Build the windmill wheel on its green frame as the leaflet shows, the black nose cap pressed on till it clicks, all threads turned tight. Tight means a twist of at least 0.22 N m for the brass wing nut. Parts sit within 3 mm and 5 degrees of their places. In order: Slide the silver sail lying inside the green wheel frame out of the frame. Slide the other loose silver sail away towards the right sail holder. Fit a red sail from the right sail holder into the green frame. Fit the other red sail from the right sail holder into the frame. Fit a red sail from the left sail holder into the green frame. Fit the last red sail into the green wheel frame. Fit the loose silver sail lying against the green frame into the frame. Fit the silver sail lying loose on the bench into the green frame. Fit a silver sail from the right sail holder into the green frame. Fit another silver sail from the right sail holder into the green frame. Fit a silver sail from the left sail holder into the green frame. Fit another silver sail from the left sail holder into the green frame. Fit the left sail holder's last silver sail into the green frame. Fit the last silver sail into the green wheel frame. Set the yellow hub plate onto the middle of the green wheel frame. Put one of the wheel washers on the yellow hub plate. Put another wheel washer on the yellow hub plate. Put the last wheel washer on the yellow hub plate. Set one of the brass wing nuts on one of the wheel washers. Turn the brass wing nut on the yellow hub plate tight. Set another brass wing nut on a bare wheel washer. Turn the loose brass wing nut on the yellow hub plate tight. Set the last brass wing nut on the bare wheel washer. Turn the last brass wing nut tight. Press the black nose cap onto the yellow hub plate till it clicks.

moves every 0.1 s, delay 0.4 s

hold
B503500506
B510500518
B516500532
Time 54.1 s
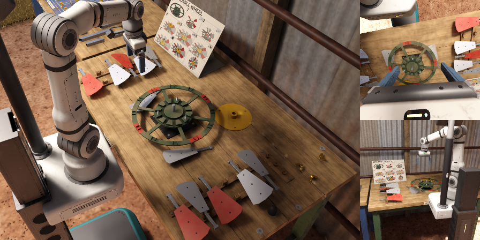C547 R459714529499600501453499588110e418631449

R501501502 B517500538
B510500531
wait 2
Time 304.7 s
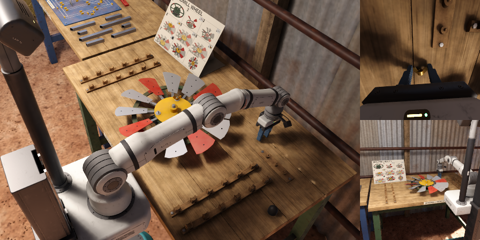C547 R597797504489599491422486439039e527713463

R485496478468518472500
R485500480468517474500
R487503483472515479500
R491507487480511486500
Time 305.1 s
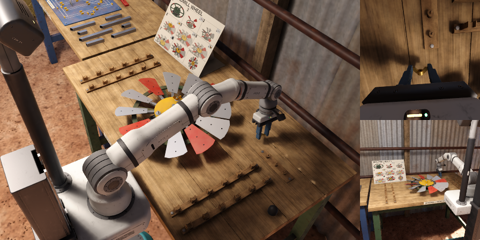C547 R595792501504597476414491450039e521701466

R494509492487507492500
R496509496
R498508498498501499500
R500505499
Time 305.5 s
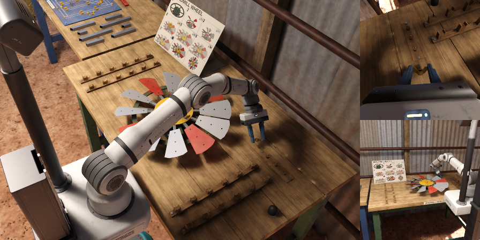C547 R589791493522574436404505473039e514704476

R500503500
R500503500
hold
hold
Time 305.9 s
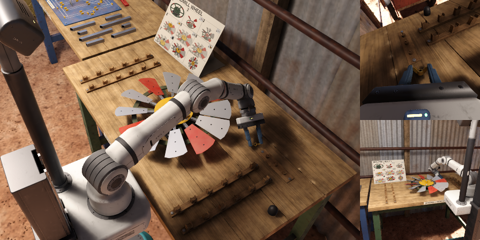C547 R587795491522564427403509478039e514712479

R500503502501500500507
R500503503
R499504506
R499505507503500501500
R499505505510500502500
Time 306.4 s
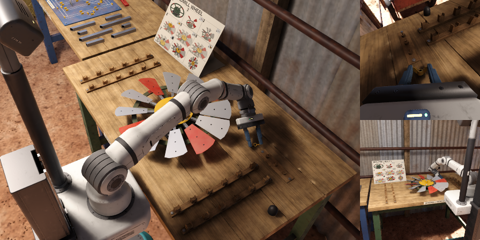C547 R587795491523564426403509478039e514712479

R500504502518500503500
R500502500520500504500
R500501500517500503500
R500501501510500502500
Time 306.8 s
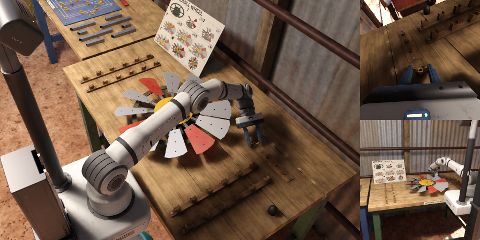C547 R587796493523564427403510478039e514713480

hold
hold
R499496501500500500490
R499491502
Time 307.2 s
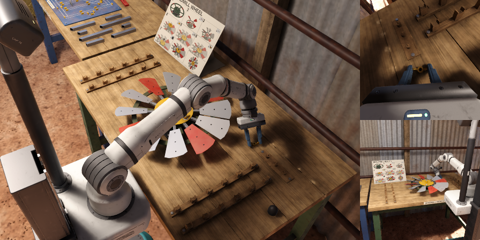C547 R587797494520580444403511481039e515701475

R497482503
R493474504500499500500
R484466507500498500500
R473460509499497500500
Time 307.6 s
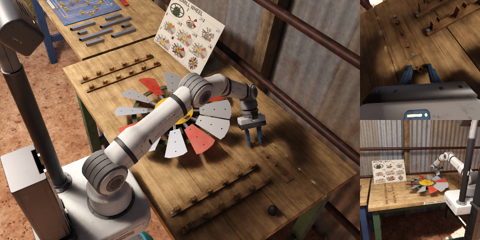C547 R587797494520582447402511481039e515699474

R459460511499496501500
R448463513499495501500
R440469514499495501500
R436474515499494501500
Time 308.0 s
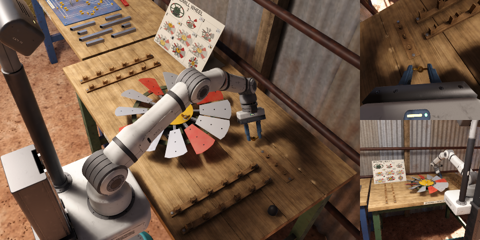C547 R584787496520583447403511480038e511692473

R434479516498494501500
R432481516498493501500
R431485517498493500500
R431487517498493500500
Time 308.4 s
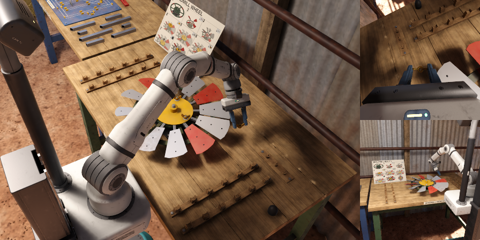C547 R565773501524582448404511473038e498675473

R431491517498493500500
R431494517498493500500
R430498517498494500500
R431501517498494500500
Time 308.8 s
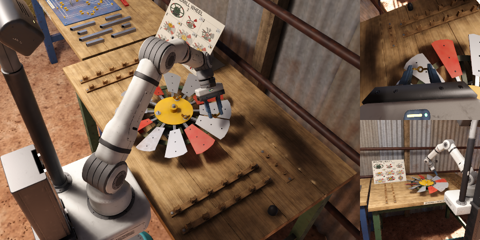C547 R539765508528581449407510464038e481663474

R434508517498493500500
R438514515498493500500
R449521512499495500500
R462523509499497500500
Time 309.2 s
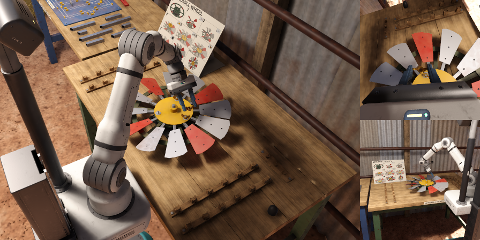C547 R511762515534579449411509455038e466658476

R478520505500498500500
R489514503500499500500
R497507501
hold
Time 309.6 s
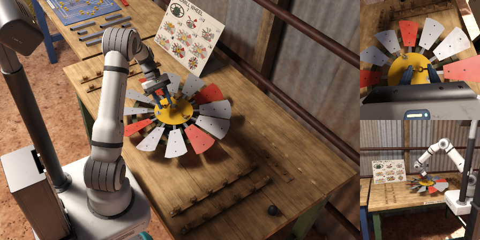C547 R487767521539578451416509447038e453660481

hold
hold
R500501500502500500500
R500502500503500501500
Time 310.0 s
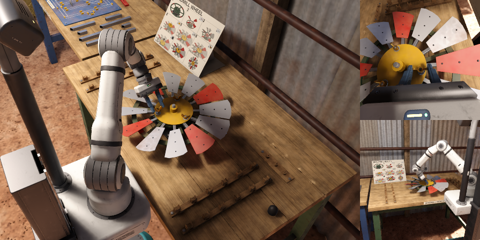C547 R480773523540577451417508445038e450663485

R500504500
R500505500
R500506500
R500505500
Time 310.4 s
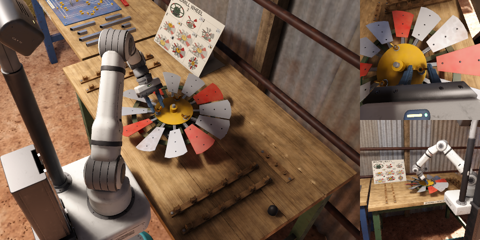C547 R481774523540578452417509445038e450663485

R500503500
hold
hold
R500501500500500500510
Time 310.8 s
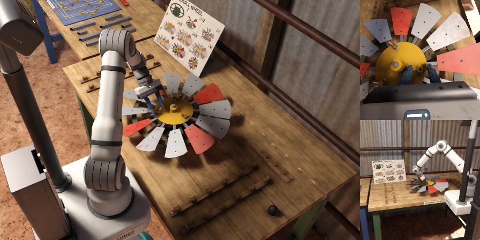C547 R481776523539579453417509445038e450663485

R500501500500500500509
hold
hold
hold
hold
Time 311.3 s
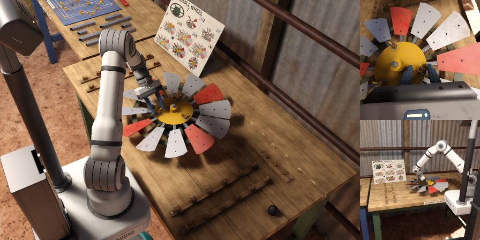C547 R481776523539579453417509446040e450664485

R500500500507500506500
R499501501515501513500
R499501500525502522500
R498502501531503527500
R499500502530503525500
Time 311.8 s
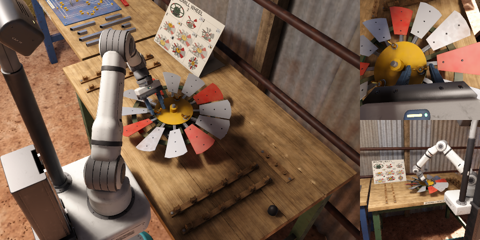C547 R481777523539579453417509446047e450664485

R500499501523503518500
R503499495512501510500
R504500487
R496500479
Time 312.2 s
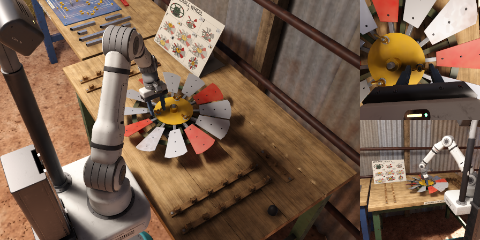C547 R480777524512598485413503450047e456653473

R484500477
R476500484
R476500495
R479500509500500500500
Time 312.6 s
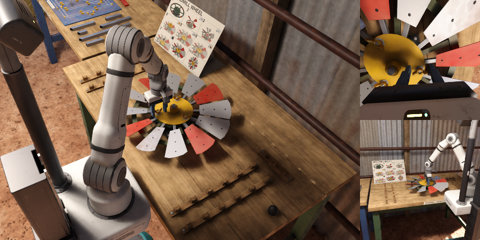C547 R481777521499600501413500452047e461648464

R482500518
R490500524
R498500525
R510500520
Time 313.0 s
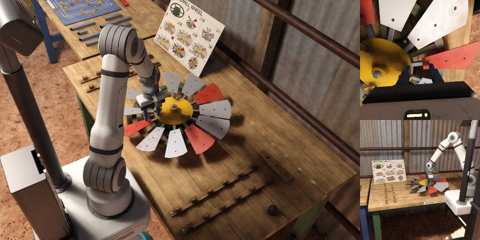C547 R472777516500600500413500452047e457645461

R518500511
R522499500
R522500490
R515500489
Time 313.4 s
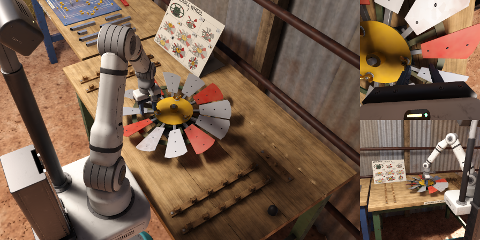C547 R470777525500600500412500452047e455647465

hold
hold
hold
hold
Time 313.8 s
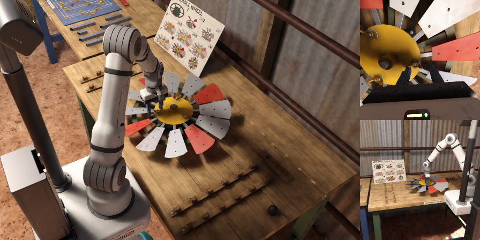C547 R477777524499600501413500452047e459648466

R502499490
R502499481
R496499476
R489500481
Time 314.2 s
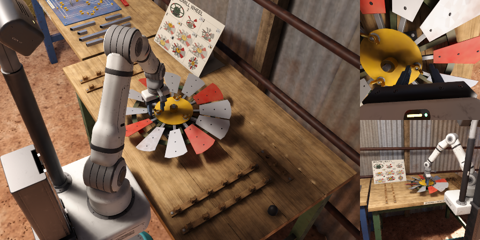C547 R478777523500600501413500451047e460648465

R481500492
R478500501
R479500512
R484500520
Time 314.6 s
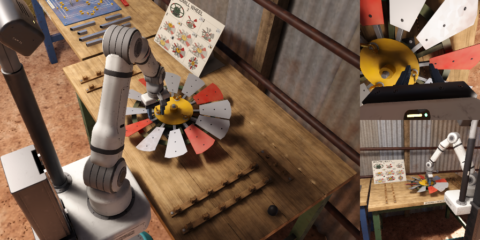C547 R478777517500600501413500451048e459646462

R493500525
R502500524
R512500517
R518500509
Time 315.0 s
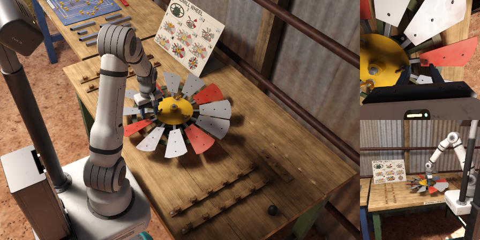C547 R470777518500600500412500452048e456645462

R521499499
R521500488
R515500479
R508500475
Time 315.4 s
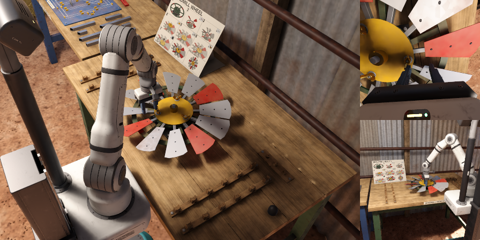C547 R471777526500600500412500452047e456648466

R498499477
R489499482
R481500492
R478500501
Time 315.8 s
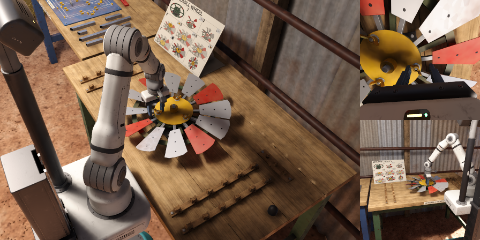C547 R478777521499600501413500451048e459648465

R479500512
R484500520
R493500524
R502500524
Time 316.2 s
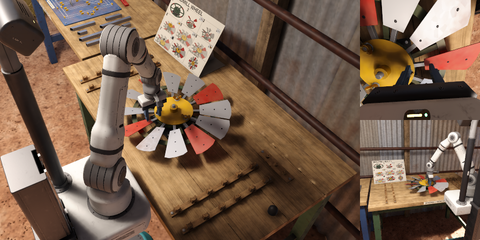C547 R474777516500600501412500452048e458645461

R512500517
R518500509
R521499498
R521500488
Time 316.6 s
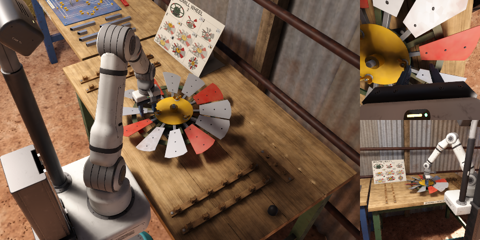C547 R469777523500600500412500452047e455647464

R515500479
R508500475
R498499477
R489499482
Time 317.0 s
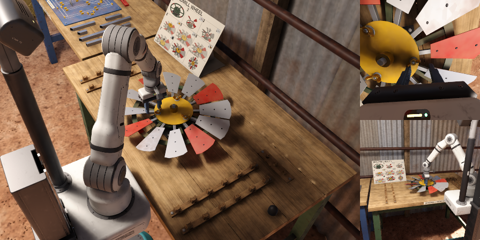C547 R476777526499600500413500452047e458649466

R481500492
R478500500
R479500512
R484500520
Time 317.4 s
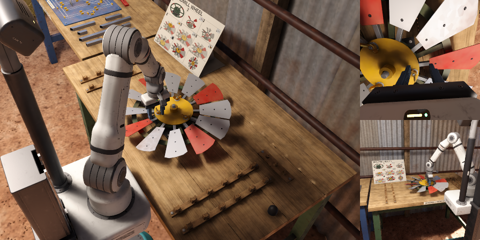C547 R478777517500600501413500451048e459646462

R492500525
R501500524
R512499517
R519500509
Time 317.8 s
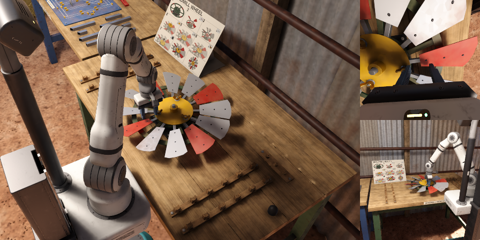C547 R470777518500600500412500452048e456645462

R522499499
R520500490
R513500489
R506500494
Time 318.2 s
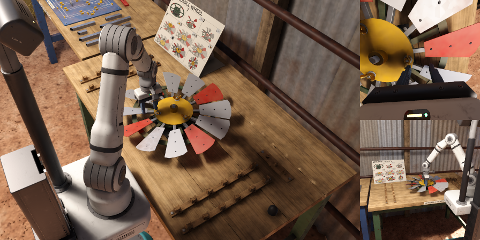C547 R471777526499600500412500452047e456648466

hold
hold
hold
R504500502500500500472
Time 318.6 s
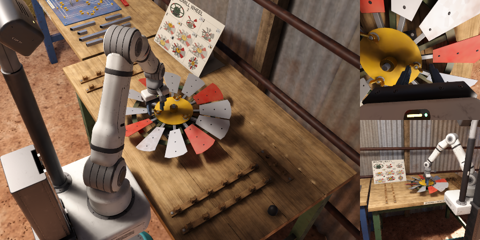C547 R478777523499600501413500451047e459648465

R507501504
R506502503
R502503501
hold
hold
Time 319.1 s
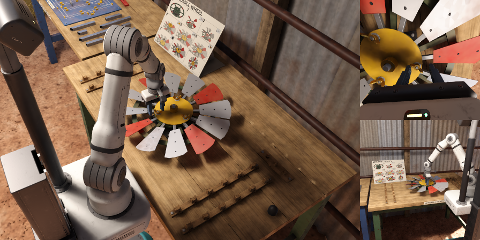C547 R478777524500600501413500451047e460648465

hold
R500500500500510500497
R500500500500522500500
R500500500500537500500
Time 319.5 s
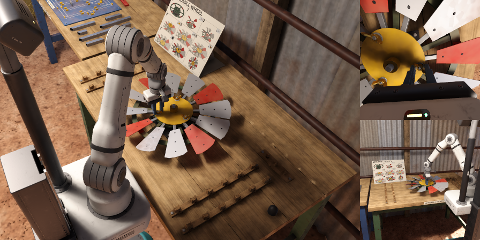C547 R480778525499600501413500451020e461649466

R500500500500548500497
R500500500500554500500
R500500500500556500497
R500500500500556500500
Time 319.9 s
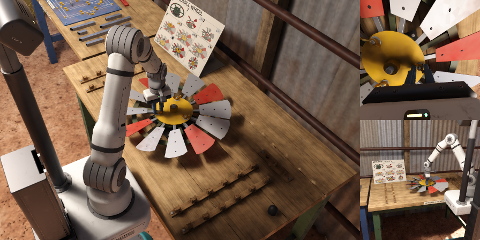C547 R480778525499600500407500464018e461649466

R500500500500556500497
R500500500500556500500
R500500500500556500500
R500500500500556500500
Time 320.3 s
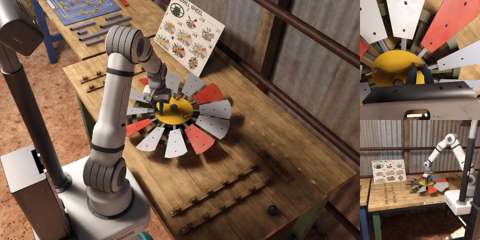C547 R480778524500600500405500532017e461649466

R500500500500556500500
R500500500500556500500
R500500500501554500500
R500500500501545500500
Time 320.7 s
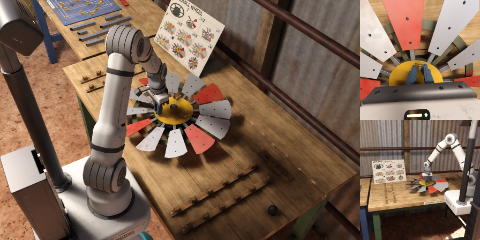C547 R480778524500600500454500589017e461649466

R500500500500533500500
R500500500500519500506
R500500500500509500506
hold
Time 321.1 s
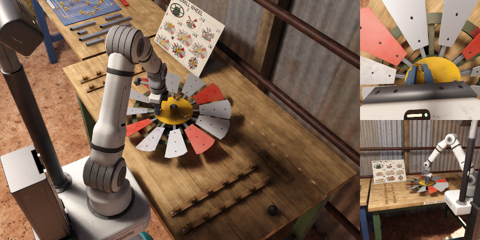C547 R480778524500600500527500596018e461649466

R500500500500503500506
hold
hold
hold
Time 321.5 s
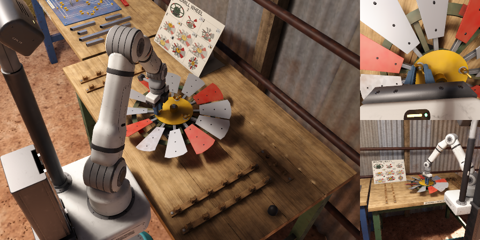C547 R480778524500600501553500585020e461649466

R500500500500502500510
hold
hold
hold
hold
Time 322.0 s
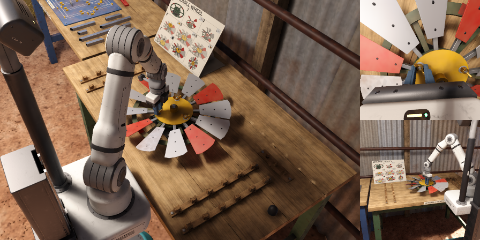C547 R480778524500600500554500584020e461649466

hold
R500495499500500500521
R501490498
R506484494500502500500
R512483488500504500500
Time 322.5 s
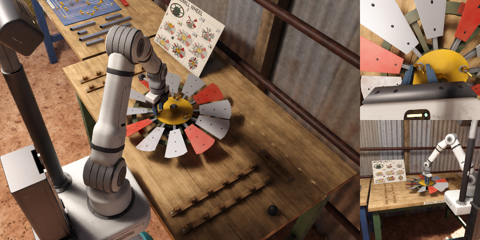C547 R480778524500600500555500583030e461649466

R523484478500508500500
R533488468500511500500
R543494459500514500500
R548499454500515500500
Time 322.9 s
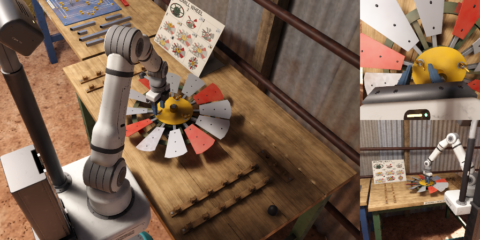C547 R482774523500600500557500582047e460647464

R550502452499516500500
R550503452499516500500
R551504451500516500500
R551505451500516499500
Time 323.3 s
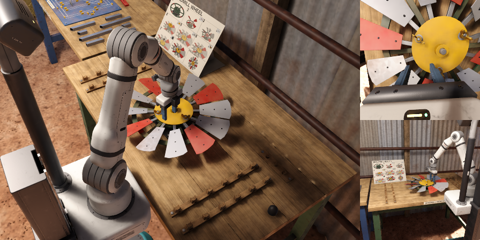C547 R495770509499600501569500572051e464643455

R551505451499517499500
R551505452499517499500
R551505452499516500500
R551505452500516500500
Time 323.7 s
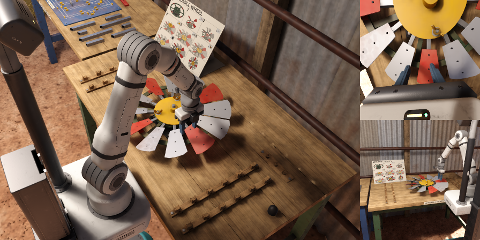C547 R515771490499600501583500555051e473642446

R551505451499516499500
R552506452499516499500
R552506452499516499500
R551507452500516500500
